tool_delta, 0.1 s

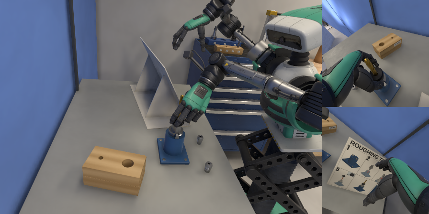R 146 242 930, 0 100 0, -99 0 -12, 96, tips 15 -12 123, 21 106 124, 4 106 125, -13 107 122, -28 104 102. L 99 396 627, -33 93 12, 36 1 93, 41, tips 16 -16 125, 23 -72 125, 6 -72 125, -10 -40 66, -21 -39 60. Base. Camera 1392, 6 50 87, 99 -11 0

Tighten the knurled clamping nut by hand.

R500500500 L500500500485500536479t500480496i499507499m500507497r500499498l500500498 B500500500
